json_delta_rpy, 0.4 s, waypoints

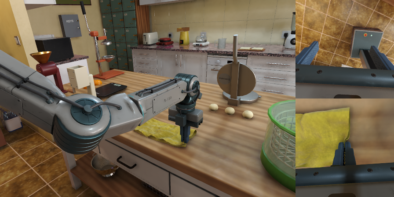R 489 -703 14, 0 0 -100, -24 -97 0, 2. L 450 379 336, 0 0 -100, 0 -100 0, 110. Camera -95 -826 427, 84 38 -38, 38 -92 -6

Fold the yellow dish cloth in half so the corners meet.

{"right": {"position": {"x": 0.2, "y": 0.7, "z": 8.4}, "rotation": {"roll": 0.0, "pitch": 0.2, "yaw": -0.1}, "grip": 0.00}, "left": {"position": {"x": 0.3, "y": -0.9, "z": 0.3}, "rotation": {"roll": 0.1, "pitch": 0.1, "yaw": 0.0}}}
